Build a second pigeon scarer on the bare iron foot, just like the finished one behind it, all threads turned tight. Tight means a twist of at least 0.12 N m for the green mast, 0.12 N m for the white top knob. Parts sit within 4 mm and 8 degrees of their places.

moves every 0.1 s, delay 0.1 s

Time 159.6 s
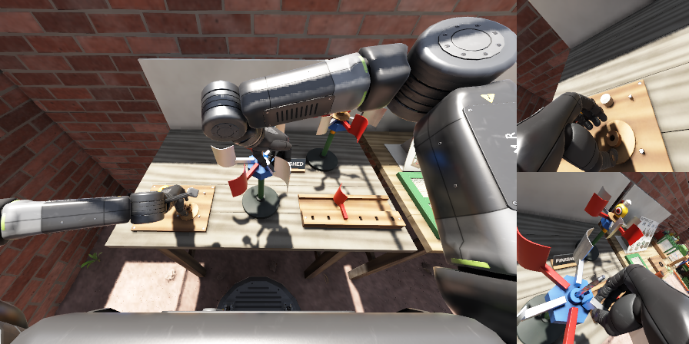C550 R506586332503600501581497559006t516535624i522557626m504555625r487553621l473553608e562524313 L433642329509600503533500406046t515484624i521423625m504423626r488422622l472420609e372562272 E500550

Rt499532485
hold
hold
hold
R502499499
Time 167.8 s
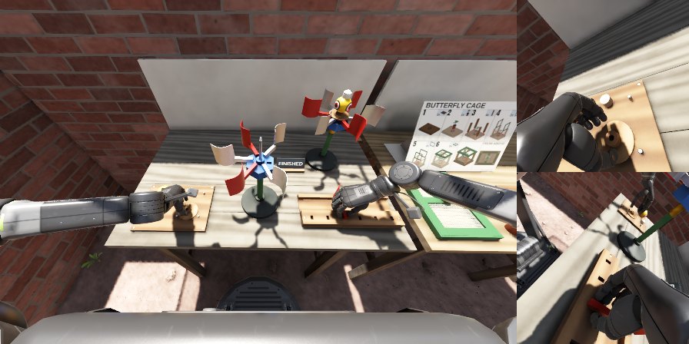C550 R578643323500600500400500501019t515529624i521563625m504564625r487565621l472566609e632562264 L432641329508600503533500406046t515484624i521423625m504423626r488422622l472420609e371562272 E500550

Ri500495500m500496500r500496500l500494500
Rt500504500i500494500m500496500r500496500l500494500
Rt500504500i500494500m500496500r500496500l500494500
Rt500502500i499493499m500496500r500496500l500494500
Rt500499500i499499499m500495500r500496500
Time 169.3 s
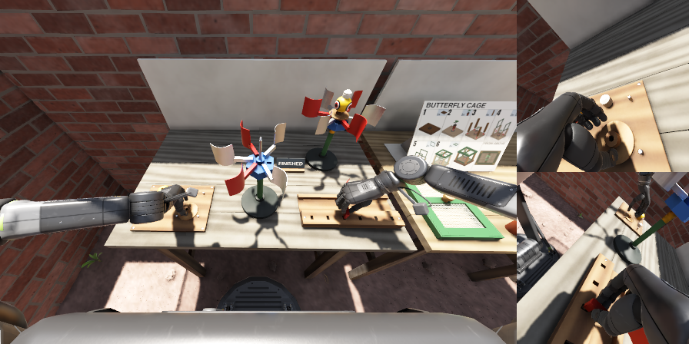C550 R577635323500600500400500502005t517535624i518556626m504554625r487550621l473550609e633559263 L432641329508600503533500406046t515484624i521423625m504423626r488422622l472420609e371562272 E500550

R484434503500511500500
R472438506500516500500t500533484i500476489m501493496r500497499
R460444510500523500500
R453450512500529500500
R450457513500534501500i497478489r501495498e494485520 Le500500500
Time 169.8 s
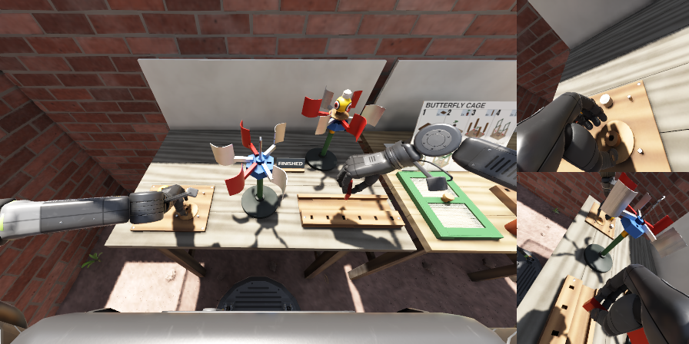C550 R566607326500600501404500526005t518535624i522556626m504554625r487550622l473550609e635553259 L432641329508600503533500406046t515484624i521423625m504423626r488422622l472420609e371562272 E500550

R448463513500535501500
R448469513500536501500
R446474515500536501500
R445478516501537501500
R442481517501540501500t498534484i496479490r502494497e454487567
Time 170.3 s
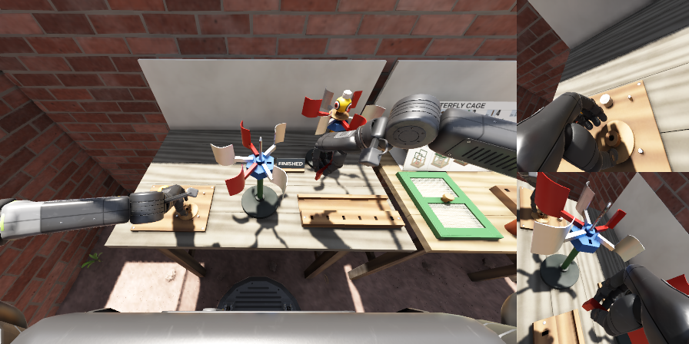C550 R542591332500600501432500573006t518534624i524555626m504554624r487551622l473550609e629546273 L432641329508600503533500406046t515484624i521423625m504423626r488422622l472420609e371562272 E500550

R441483518501542501500e439485571
R439486517501540501500e429483568
R444490515502534501500e428480555
R457497508501521500500
R475501503501510500500
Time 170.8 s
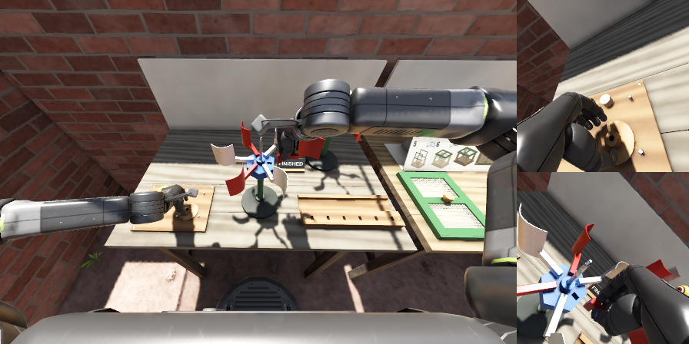C550 R516585340500600502485498599005t517534624i519556626m504553624r488550622l473550609e602538303 L433641329509600503533500406046t515484624i521423625m504423626r488422622l472420609e371562271 E500550

R490503499
R499501498
hold
Rt498533485i500477490m500494497
hold
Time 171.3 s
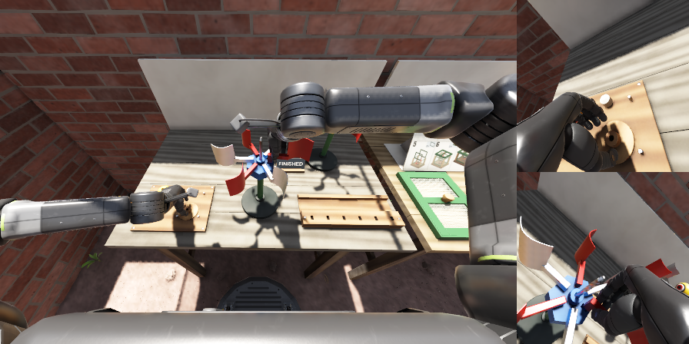C550 R511586340500600503490497599005t517534624i519556626m504554624r488550622l473550609e593537308 L433641329509600503533500406046t515484624i521423625m504423626r488422622l472420609e371562272 E500550

hold
hold
R502499498t497534484i498479490
hold
hold
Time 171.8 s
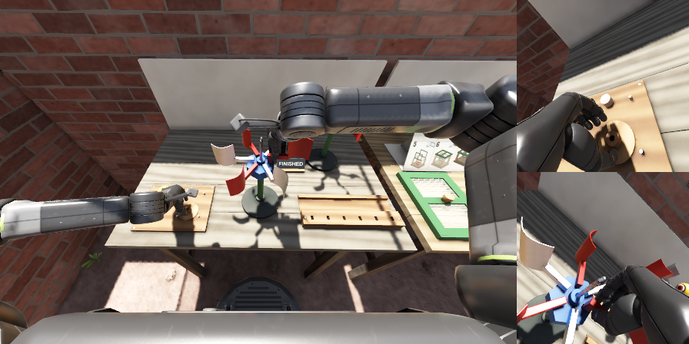C550 R511586340500600503490497599006t516534624i521555626m504554624r488551622l473550609e593537308 L433642329509600503533500406046t515484624i521423625m504423626r488422622l472420609e371562272 E500550

hold
hold
R502500499499502502500
R502500500499504503500
R502501500499504503500
R501502500
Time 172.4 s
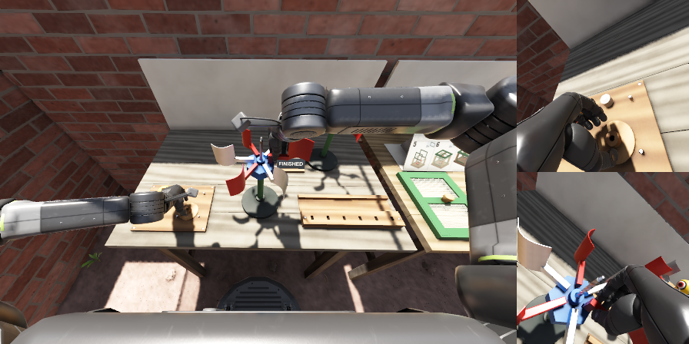C550 R511586340498600502493498600006t516534624i520555626m504554624r488550622l473550609e594538308 L433642329509600503533500406046t515484624i521423625m504423626r488422622l472420609e371562272 E500550

R501504499
R501505499
R501505499
R501505499
R501505499
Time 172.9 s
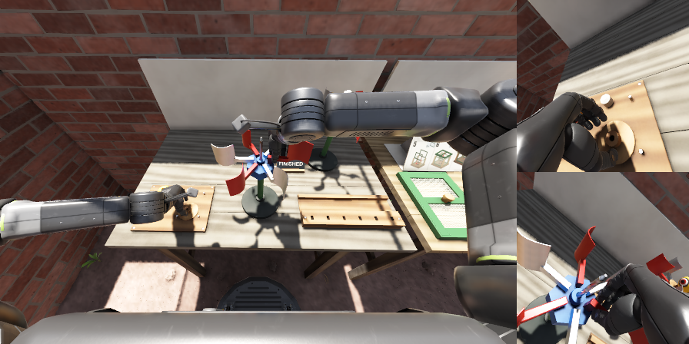C550 R511589341497600501494498600006t516534624i520555626m504554624r488550622l473550609e594539308 L433642329509600503533500406046t515484624i521423625m504423626r488422622l472420609e371562272 E500550

R501505498
R501504498
R501504499
R501504499
R501505499t497533484m501495498r501493496
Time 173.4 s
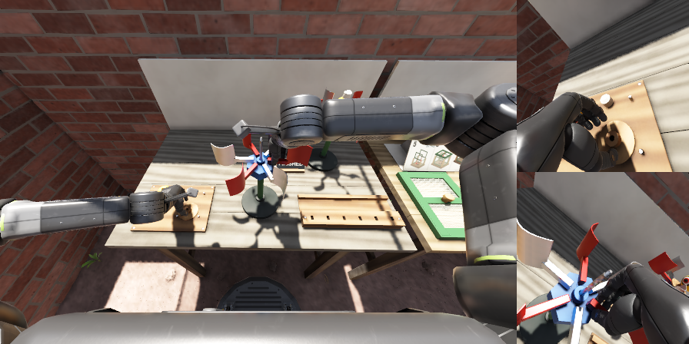C550 R511591341498600501494498600006t516534624i520555626m504554624r488550622l473550609e594541309 L433641329509600503533500406046t515484624i521423625m504423626r488422622l472420609e371562272 E500550

hold
R501501499
hold
hold
R501501501500495500500
R501501502500491500500
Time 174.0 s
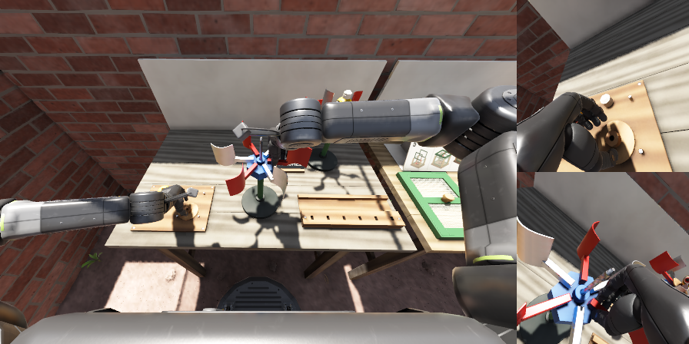C550 R511592341497600502493498600006t516534624i520555626m504554625r488551622l473550609e594541309 L433641329509600503533500406046t515484624i521423625m504423626r488422622l472420609e371562272 E500550

R502501502500491500500
hold
hold
hold
R501500499t497517494i500489496m500497499r500497498 L501504499t500495500i500504500m500506499r500505500l500507500
R501499499t501500500i500499500m500499500r500499500 L501509499
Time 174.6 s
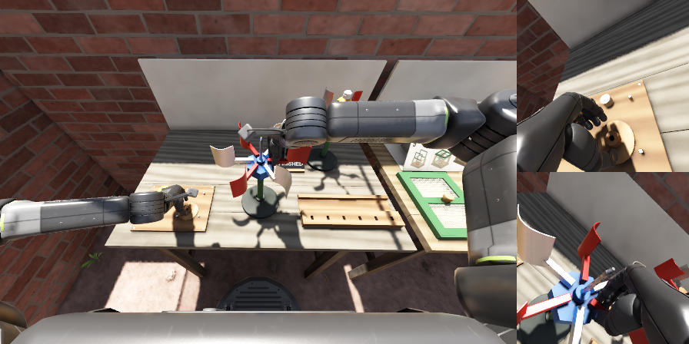C550 R511592341497600502484498599006t516534624i520555626m504554625r488551622l473550609e596542308 L433641329509600503533500406046t515484624i521423625m504423626r488422622l472420609e371562272 E500550

Rt500499500i500501500m500501500r500501500l500501500 L501513498500501501500i500504500m500505500r500506500l500507500
Rt500499500i500502500m500502500r500502500l500502500 L501513498t500496500i500504500m500504500r500506500l501506500
R501498499t499499500i500502500m500503500r500503500l500503500 L501510499i500504500m500504500r500506500l501506500
R501495499t499498500i500503500m500503500r500503500l500504500 L501506499t500497500i500504500m500505500r500506500l500505500
R501487499t499493499i500511499m500509500r501508499l499509500 L501502499t500496500i500504500m500504500r500506500l500505500
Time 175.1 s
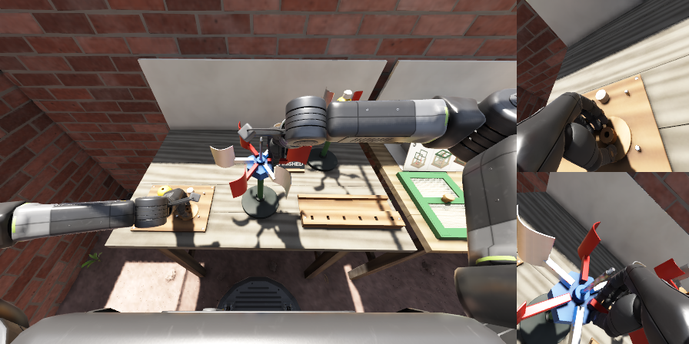C550 R511592341497600501484498599011t517531625i520558626m504556625r487553622l473552609e596542308 L433647328508600503532500405033t515477624i521429625m504431625r488431622l473431609e372565273 E500550

R501477499t499490499i500513499m500514500r501513500l499517501 Lt500496500i500504500m500504500r500506500l500504500
R501464499t499486500i500516499m500517500r500516500l499521501e500479496 Lt500496500i500504500m500504501r500506499l500505500
R503455499t500491500m500513500l498517500e501475494 Lt500501500i500504500r500506499l500504500
R516453495r499511500l500511499e513476486 Lt500501500i500504500m500504501r500506500l500504500
R533458490499500500500t500499500r500508500 Li500504500m500504500l500504500
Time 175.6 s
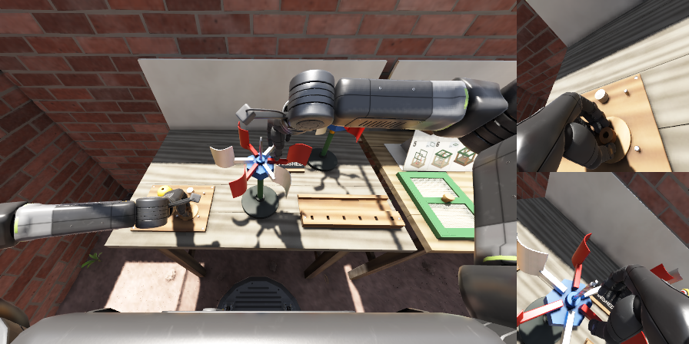C550 R511581341497600502484498599042t515517624i520575625m504574625r488570621l472575610e596536306 L433647329508600503532500405024t515475625i521435625m504437625r488441621l472438609e372565273 E500550

R552475484 Li500505500m500504500r500505500l500504500
R565491481r500502500 Li501500500m500504501r500505500l500504500
R572503478499500499500 Ll500504500
R572506478e555518441 L501500499t500494499i500503499m500499500r500498500l500501500
R570505478e549518435 L501496498t501486497i499507498m500500499
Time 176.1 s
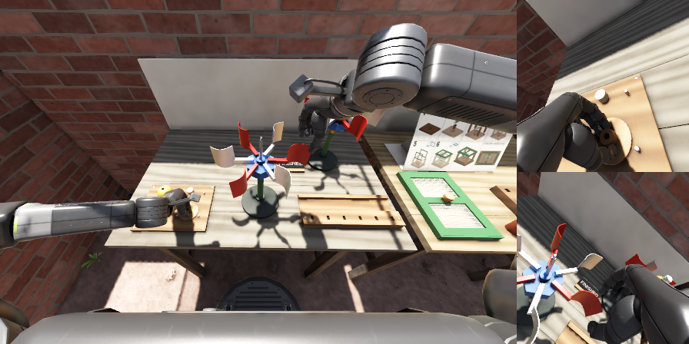C550 R534570335497600501484499599046t515516624i520577625m504577625r488578622l472580609e616535290 L432647329508600503532500405022t515477625i521438625m504443625r488448622l472444609e372565273 E500550

R571505478e543520428 L500490499t502479495i499510497m500502498
R571505478499500499500 L500477499t502479494i499511497m500505498l500499500
R569505479 L500465500t502480494i500513496m500507497r500501500l501500500
R561504481 L503450500i500514496l500501500
R550503485500500499500 L507439501e497479496
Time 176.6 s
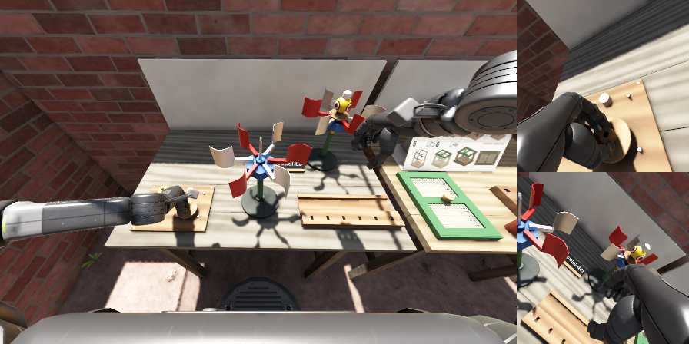C550 R567573325499600500484500599046t515516624i520577625m504577625r488578622l472580609e635545258 L432640328508600503532500405018t515472624i521438626m504441625r488445622l472444609e371562271 E500550

R536502489 L513434502e499475503
R525501493 L517433504
R514501497 L520434505
L521433505
L521434504e513471520
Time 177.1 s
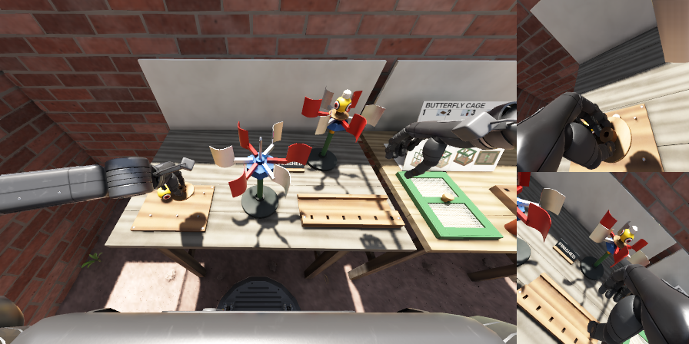C550 R584574320499600500484500599046t515516624i520577625m504577625r487578622l472580609e638551240 L438610330508600503532500405017t515472624i522438626m504442625r488446622l472445609e370552273 E500550

R499499501 L521434505e516467521
L524435505i498515495m501506498
L528437505
L538445507
L547455509
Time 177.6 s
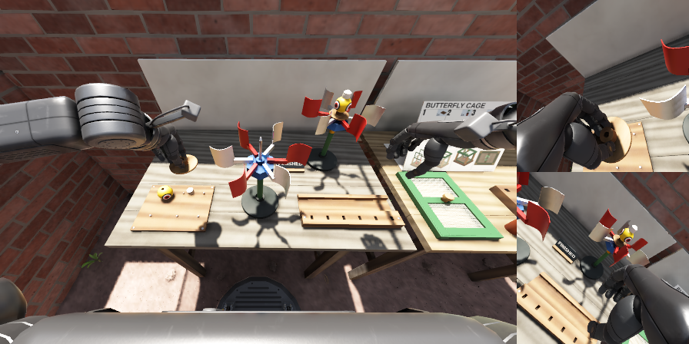C550 R584574320499600500484500599046t515516624i520577625m504577625r487578622l472580609e638551240 L449580332508600503532500405017t515472624i522438626m504442625r488446622l472445609e378538283 E500550

L558468511e553469542
L564479512e558472540
L566487512e562478537
L567490512500499499500e564483532
L566493511e565487527
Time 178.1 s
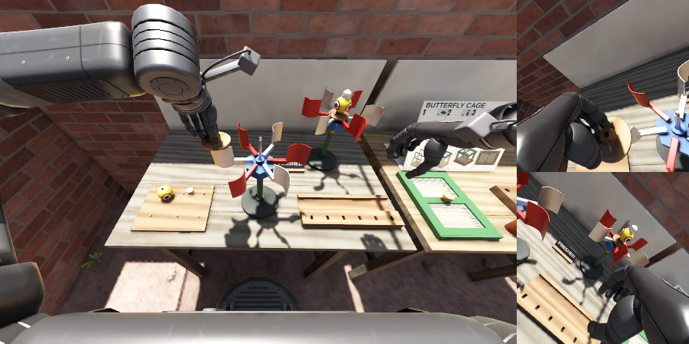C550 R584575320499600500484500599046t515516624i520577625m504577625r487578622l472580609e637551240 L476566336507600502532500405017t515472624i522438626m504442625r488446622l472445609e402524301 E500550

L562496511
R498498499500500499500 L545502508
L525508504
R498499499 L507508501
L500504500
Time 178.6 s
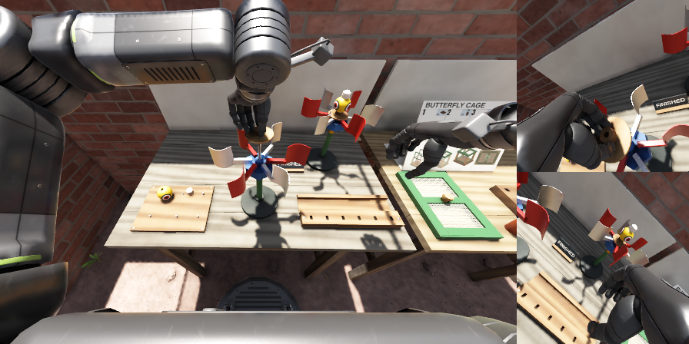C550 R583575320500600500484500599046t515516624i520577625m504577625r487578622l472580609e637551240 L500565341508600502533499406017t515472624i522438626m504442625r488446622l472445609e425521310 E500550

hold
hold
hold
L498499499501500499500
L495499499504500499500
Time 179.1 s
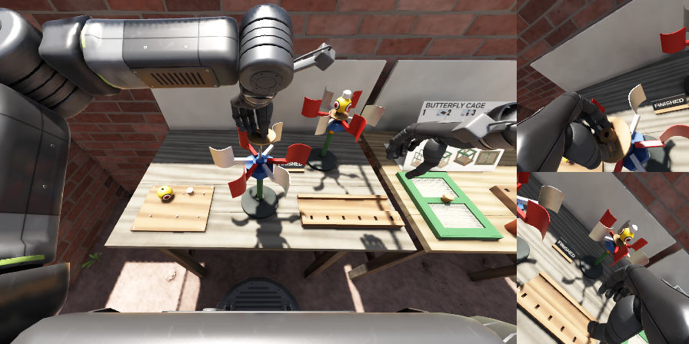C550 R584575320500600500484500599046t515516624i520577625m504577625r487578622l472580609e637551240 L501567341508600503533500406017t515472624i522438626m504442625r488446622l472445609e426522311 E500550

L494501500504500499500
L495503500503500499500
L497505500
L499505499t501482495i498516494
L499505499
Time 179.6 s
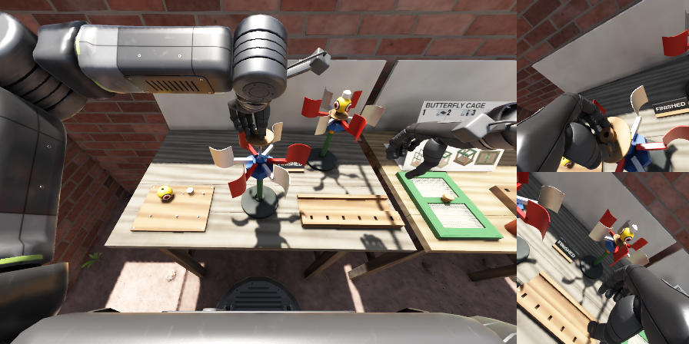C550 R584575320500600500484500599046t515516624i520577625m504577625r487578622l472580609e637551240 L500568341510599507533503406017t515472624i522438626m504442625r488446622l472445609e424523311 E500550

L499505499
L499506500
L499505500
L499504500
hold
